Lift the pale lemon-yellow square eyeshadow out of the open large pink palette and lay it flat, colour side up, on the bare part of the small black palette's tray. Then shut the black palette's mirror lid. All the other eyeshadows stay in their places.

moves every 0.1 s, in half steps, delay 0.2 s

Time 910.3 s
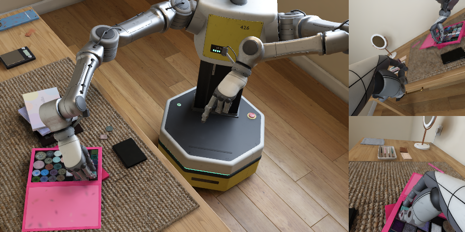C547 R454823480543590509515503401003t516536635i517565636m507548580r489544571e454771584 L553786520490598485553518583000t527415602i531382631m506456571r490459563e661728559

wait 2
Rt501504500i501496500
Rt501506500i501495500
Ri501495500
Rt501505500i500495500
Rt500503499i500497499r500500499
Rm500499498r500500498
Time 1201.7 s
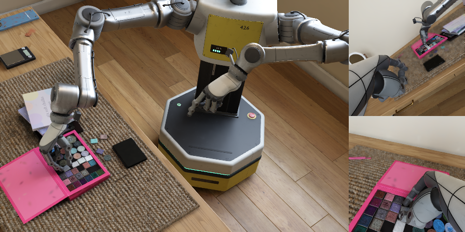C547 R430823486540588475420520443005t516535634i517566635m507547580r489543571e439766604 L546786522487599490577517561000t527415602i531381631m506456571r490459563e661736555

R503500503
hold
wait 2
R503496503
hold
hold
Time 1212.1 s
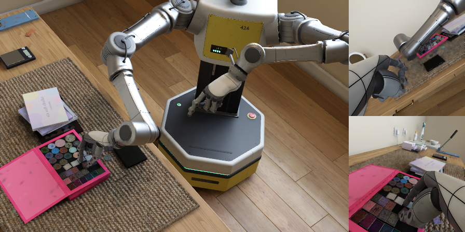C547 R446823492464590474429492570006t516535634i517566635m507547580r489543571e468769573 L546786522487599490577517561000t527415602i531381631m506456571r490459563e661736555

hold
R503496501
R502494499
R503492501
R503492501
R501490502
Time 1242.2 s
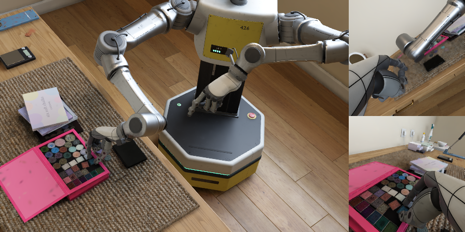C547 R452823496468590469421492561005t516535634i517566635m507547580r489543571e460772578 L546786522487599490577517561000t527415602i531381631m506456571r490459563e661736555

hold
hold
R500498504
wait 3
R501496502
hold
hold
R502498504
hold
hold
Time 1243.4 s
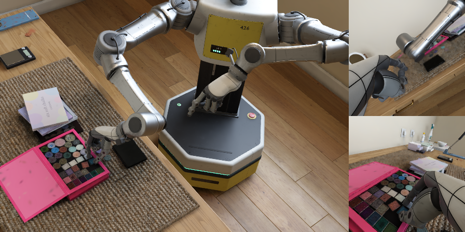C547 R452823496468590469421492561005t516535634i517566635m507547580r489543571e460772578 L546786522487599490577517561000t527415602i531381631m506456571r490459563e661736555

hold
hold
R501498502
hold
hold
R500496504
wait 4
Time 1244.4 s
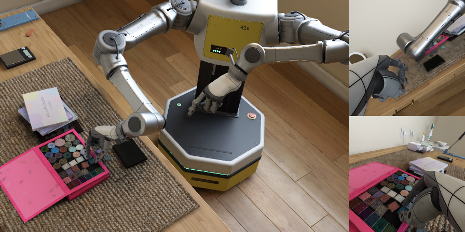C547 R452823497468590469421492561005t516535634i517566635m507547580r489543571e459772579 L546786522487599490577517561000t527415602i531381631m506456571r490459563e661736555

R501498502
hold
R502498504
R502498504
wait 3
R503496501
R503492501
R500488500
R489490489
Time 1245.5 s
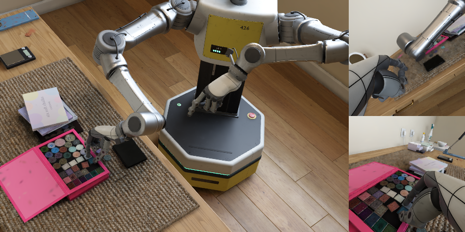C547 R452823497468590469421492561005t516535634i517566635m507547580r489543571e459772579 L546786522487599490577517561000t527415602i531381631m506456571r490459563e661736555

R478494479
R477498477
R482498482
R491500489
hold
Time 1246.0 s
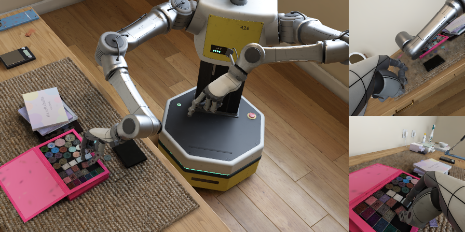C547 R447822492468590470421492561005t516535634i517566635m507547580r489543571e462773577 L546786522487599490577517561000t527415602i531381631m506456571r490459563e661736555

hold
R502498504
hold
hold
R501492502502494499500t500501500
R501486502504486498500t500503499i500498499
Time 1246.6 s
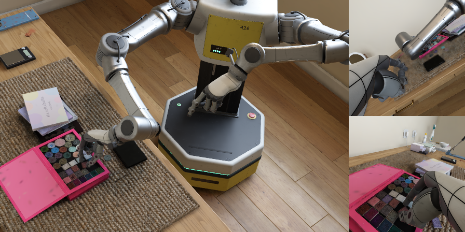C547 R447823491468590469421492561005t516535634i517566635m507547580r489543571e462773576 L546786522487599490577517561000t527415602i531381631m506456571r490459563e661736555

R499488503505476496500t501514496i501487496m500500498r500500498
R499494503504468494500t500502500i500498500m500499500r500500501
R494496502506464493500t500506498i501495498m500500499r500500499e469486530
R496496502506462493500t501516494i503485494m500500497r500501498
R499494503506462493500t499498501i499502501m500500501r500500501
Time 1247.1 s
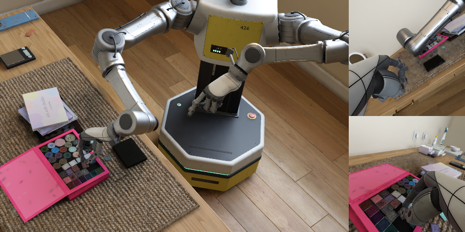C547 R446821491477592467410493544000t517542633i518559634m507547579r489543571e456770582 L546786522486599490577517561000t527415602i531381631m506456571r490459563e661736555

R497496503508462492500t499499501i499501501m500500497r500500497
R496496502508462492500t499493502i498506502m500500503r500500502
R498496501506462493500
R498496501506464493500m500500502
R498498501506464493500r500500501e482492525
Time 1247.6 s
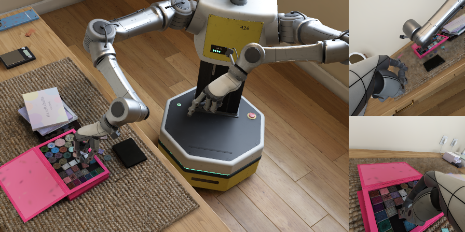C547 R446821491494595469400497509000t517541633i517560634m507547579r489544570e448768591 L546786522486599490577517561000t527415602i531381631m506456571r490459563e661736555

R498500501504462494500
R498500501503464497500
R499500503500468500500
R501502502500474500500
R501500502499482498500
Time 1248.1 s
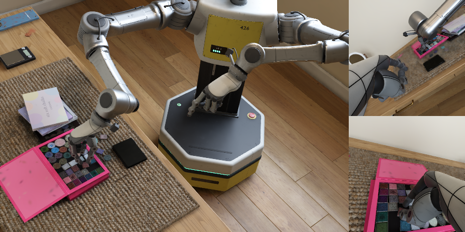C547 R446822491508596474403501476001t516538634i517562635m507547580r489544572e442767598 L545786522487599490577517561000t527415602i531381631m506456571r490459563e661736555

R503500501499488498500
hold
R501498502498498501500
hold
hold
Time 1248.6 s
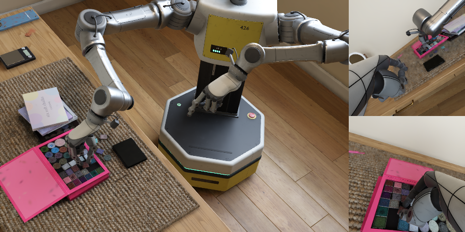C547 R446822491511596475407502464001t516538634i517562635m507547580r489544572e441767601 L545786522487599490577517561000t527415602i531381631m506456571r490459563e661736555

R503498503
R503500503
hold
R503500501
R503500501
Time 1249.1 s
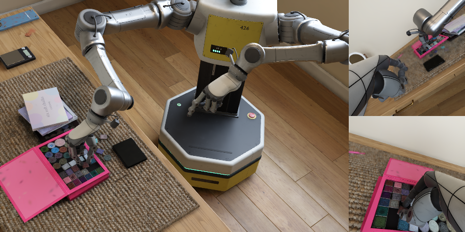C547 R446823491511596475407501463001t516538634i517562635m507547580r489544572e441767601 L546786522487599490577517561000t527415602i531381631m506456571r490459563e661736555

hold
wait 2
R501498502
R501500502
hold
hold
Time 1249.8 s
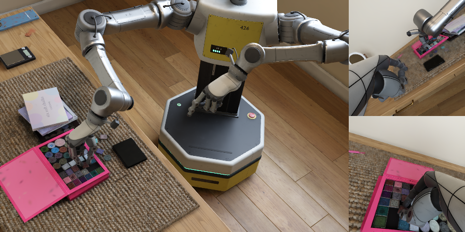C547 R446823491511596475407501463001t516538634i517562635m507547580r489544572e441767601 L546786522487599490577517561000t527415602i531381631m506456571r490459563e661736555

R503498501
hold
hold
R503498503
hold
R501498502
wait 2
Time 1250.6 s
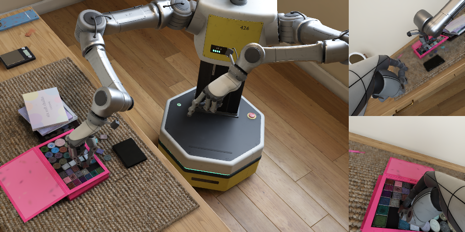C547 R446824491511596475407501464001t516538634i517562635m507547580r489544572e441768601 L546786522487599490577517561000t527415602i531381631m506456571r490459563e661736555

hold
hold
hold
R503496501
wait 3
Rt500503500i500498500
Rt500504500i500497500
Rt501504500i501496500
Rt501504500i501496500m500500501
Rt500503500i500499500
